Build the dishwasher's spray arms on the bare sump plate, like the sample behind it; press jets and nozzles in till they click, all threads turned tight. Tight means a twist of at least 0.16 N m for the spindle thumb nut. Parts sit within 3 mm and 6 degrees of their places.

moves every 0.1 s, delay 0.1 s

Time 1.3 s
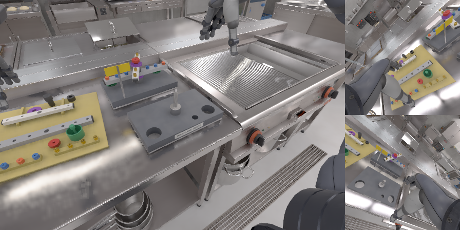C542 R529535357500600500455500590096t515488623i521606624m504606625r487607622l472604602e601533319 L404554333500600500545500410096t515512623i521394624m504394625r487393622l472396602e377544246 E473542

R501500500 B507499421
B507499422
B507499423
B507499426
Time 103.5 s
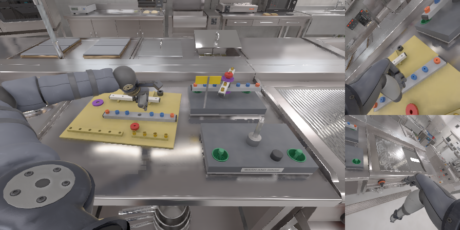C539 R629536250500600500566500575096t515488623i521606624m504606625r487607622l472604602e620533166 L471607393500600500485500401000t521456580i517452624m506456575r490460566l477462559e400552325 E541539

Li500499500
hold
hold
L502503500i500502500
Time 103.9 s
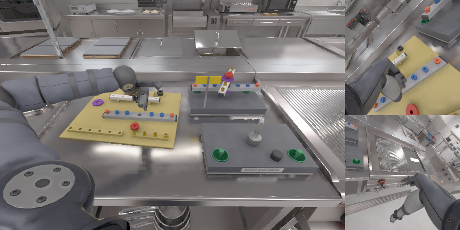C539 R629536250500600500566500575096t515488623i521606624m504606625r487607622l472604602e620533165 L471607393500600500485500401000t521456580i517453624m506456575r490460566l477462559e400552324 E541539

L503507500
L502512499500501500500i500501500
L500514498i500498501
L498516497i500498501
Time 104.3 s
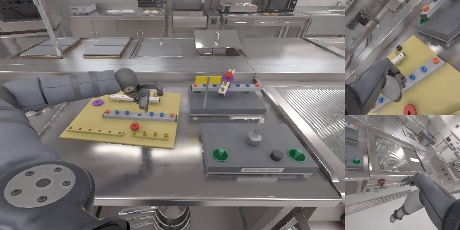C539 R629536250500600500566500575096t515488623i521606624m504606625r487607622l472604602e620533165 L472610393500600500484500401000t521456580i517454624m506456575r490460566l477462559e400553325 E541539

L497516497
L498514497
L498517496
L498518496i499499500
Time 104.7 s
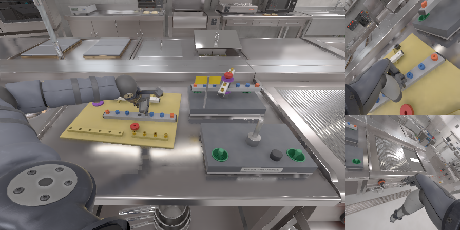C539 R629536250500600500566500575096t515488623i521606624m504606625r487607622l472604602e620533166 L472614393501600502484502401000t521456580i518453624m506456575r490460566l477462559e400553325 E541539

L498516497
L499505500
L501492502i500501500
L502484503i499500500
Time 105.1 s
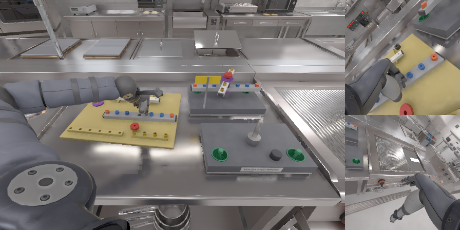C539 R629536250500600500566500575096t515488623i521606624m504606625r487607622l472604602e620533166 L472614393501600501484501401000t521456580i517452624m506456575r490460566l477462559e400552325 E541539

L499480502i500500501
L483483502
L466489503e483491480
L454496504i500501500e479492473
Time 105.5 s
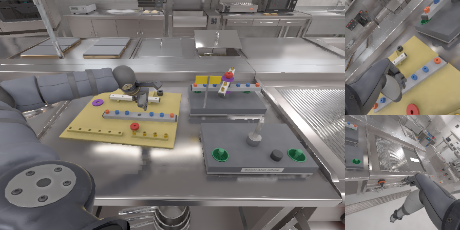C539 R629536250500600500566500575096t515488623i521606624m504606625r487607622l472604602e620533166 L469607394500600500484500401000t521456580i517452624m506456575r490460566l477462559e398551323 E541539

L450502504i500503499e481491472
L457506503i500501500
L468509502i500499500
L483513500
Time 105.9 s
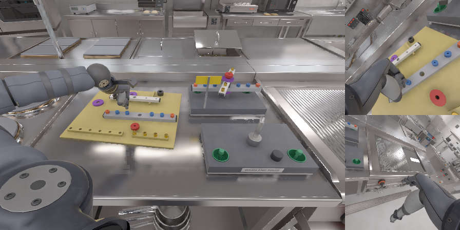C539 R630536250500600500566500575096t515488623i521606624m504606625r487607622l472604602e621533165 L450607395500600500484500401000t521456580i517454624m506456575r490460566l477462559e391548312 E541539

L494517498
L499518497
L499517497i500498501
L499513497
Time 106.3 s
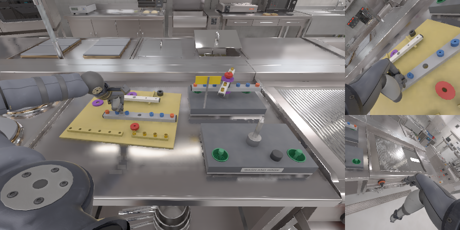C539 R630536250500600500566500575096t515488623i521606624m504606625r487607622l472604602e620533165 L444614395500600500484500401000t521456580i518455624m506456575r490460566l477462559e390547310 E541539

L499515495i499495502
L499517497i499497501
L499515498
L500504501i499497501
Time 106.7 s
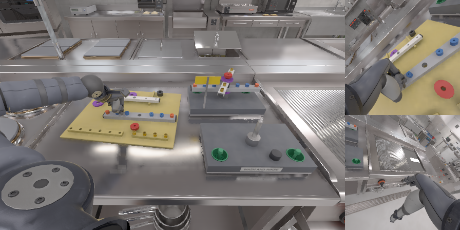C539 R629536250500600500566500575096t515488623i521606624m504606625r487607622l472604602e620533166 L444614395501600503484503401000t521456580i517454624m506456575r490460566l477462559e390546311 E541539

L501492504
L502483505
L500480503i499500500
L488484501i500501500
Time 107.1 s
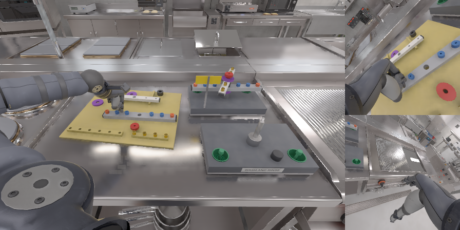C539 R630536250500600500566500575096t515488623i521606624m504606625r487607622l472604602e620533165 L445610395500600500484500401000t521456580i517451625m506456575r490460566l477462559e390546310 E541539

L476490501
L474501502
L478510502
L487515501
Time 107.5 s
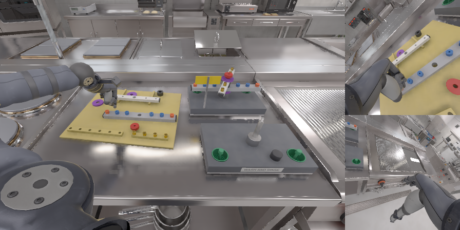C539 R630536250500600500566500575096t515488623i521606624m504606625r487607622l472604602e620533166 L437607396500600500484500401000t521456580i517452625m506456575r490460566l477462559e388545307 E541539

L496517498
L500517496
L500516495e499504499
L499513496i500501500
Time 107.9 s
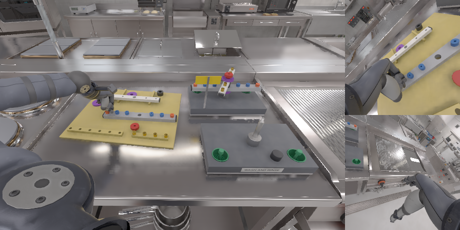C539 R629536250500600500566500575096t515488623i521606624m504606625r487607622l472604602e620533165 L433614396500600500484500401000t521456580i517452625m506456575r490460566l477462559e388544306 E541539

L499517495
Li500501500
L499515498i500499500
L500504501i500501500
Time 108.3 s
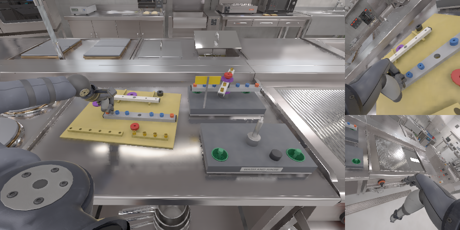C539 R629536250500600500566500575096t515488623i521606624m504606625r487607622l472604602e620533166 L433614396501600503484503401000t521456580i517452625m506456575r490460566l477462559e387545306 E541539

L501492503
L501484504i500499500
L499480502i500501500
L488484501
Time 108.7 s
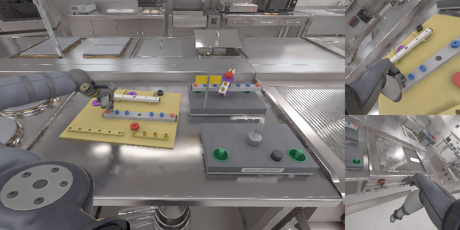C539 R630536250500600500566500575096t515488623i521606624m504606625r487607622l472604602e620533165 L434609396500600500484500401000t521456580i517451625m506456575r490460566l477462559e388544305 E541539

L477491502
L474501503
L478510502
L487515500
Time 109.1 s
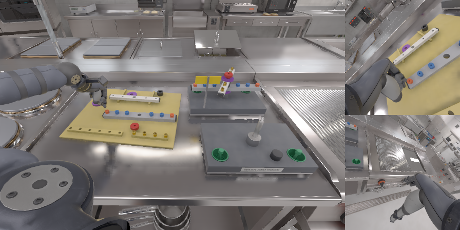C539 R630536250500600500566500575096t515488623i521606624m504606625r487607622l472604602e620533166 L426607397500600500484500401000t521456580i517452624m506456575r490460566l477462559e387544303 E541539

L496517497
L500517496
L500515496
L499513496
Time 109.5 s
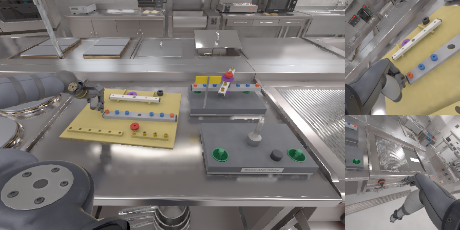C539 R629536250500600500566500575096t515488623i521606624m504606625r487607622l472604602e620533166 L422614397500600500484500401000t521456580i517452624m506456575r490460566l477462559e386543302 E541539

L499515495
L499516496i500499500
L499514498
L500503501
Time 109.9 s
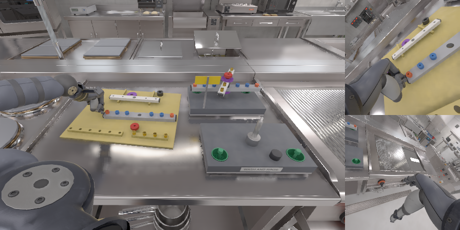C539 R629536250500600500566500575096t515488623i521606624m504606625r487607622l472604602e620533166 L422614397501600503485503401000t521456580i517452625m506456575r490460566l477462559e386543303 E541539

L501491504i500498501e500504501
L501483505499500500500i499497501
L501480503i500502500
L501487500i500503499
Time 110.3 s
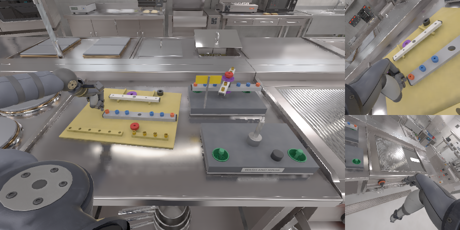C539 R630535250500600500566500575096t515488623i521606624m504606625r487607622l472604602e620533165 L423609397500600500484500401000t521456580i517450625m506456575r490460566l477462559e386544301 E541539

hold
hold
hold
hold
